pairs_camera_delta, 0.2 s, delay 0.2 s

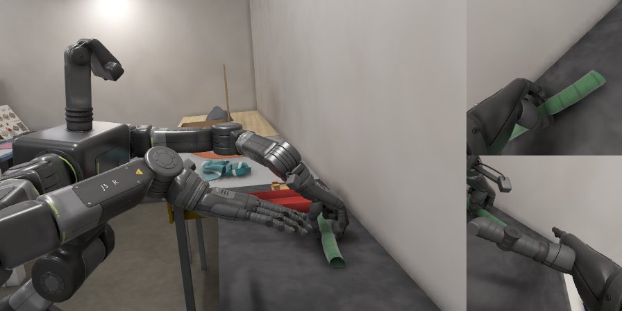R 43 166 688, 38 91 18, 92 -35 -20, 96, tips 122 2 29, 26 144 97, 5 145 109, -17 138 105, -40 123 85. L 238 196 942, 8 97 24, -99 5 11, 24, tips 15 -24 125, 24 -63 126, 7 -63 126, -10 -41 64, -21 -39 58. Base. Camera 1269, -9 -97 -24

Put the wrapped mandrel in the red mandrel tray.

R: position x=+0 y=+0 z=+0 thumb thumb_x=+0 thumb_y=+0 thumb_z=+0 index index_x=+0 index_y=+0 index_z=+0 middle middle_x=+0 middle_y=+0 middle_z=+0 ring ring_x=+0 ring_y=+0 ring_z=+0 little little_x=+0 little_y=+0 little_z=+0 | L: position x=-2 y=-25 z=-6 grip=-15 thumb thumb_x=+4 thumb_y=-35 thumb_z=-13 index index_x=-3 index_y=+18 index_z=-7 middle middle_x=-1 middle_y=+17 middle_z=-8 ring ring_x=+0 ring_y=+0 ring_z=-4 little little_x=+0 little_y=+0 little_z=-4 | base forward=+0 left=+0 turn_left=+0.0
